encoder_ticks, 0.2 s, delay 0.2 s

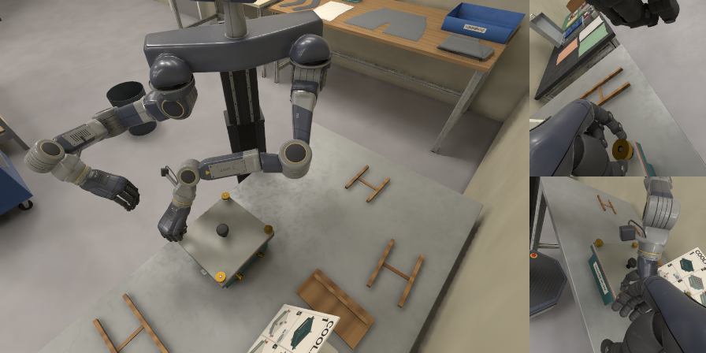R joints 107 70 -69 95 110 -109 -80, 267 -435 242, 0 -1 -100, 26 97 -1, 40, tips 15 19 124, 21 74 126, 4 74 125, -13 75 122, -28 76 109. L joints -29 72 -85 65 43 -61 52, 358 -310 130, 0 0 -100, -63 77 0, 11, tips 8 -27 124, 22 -63 126, 7 -44 69, -10 -42 62, -21 -41 56. Torso joints 674. Base. Camera 855 -88 916, -64 10 -76, 22 97 -5
3262,2844,1263,3131,3294,805,1139,40,15,19,124,21,74,126,4,74,125,-13,75,122,-28,76,109,1713,2863,1081,2789,2535,1353,2639,11,8,-27,124,22,-63,126,7,-44,69,-10,-42,62,-21,-41,56,674,0,0,2048

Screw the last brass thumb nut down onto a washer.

3262,2844,1263,3130,3294,805,1139,40,15,19,124,21,74,126,4,73,125,-13,75,122,-28,77,109,1712,2863,1082,2788,2535,1353,2638,0,0,-34,124,29,-57,125,7,-44,70,-10,-41,61,-21,-41,57,674,0,0,2048
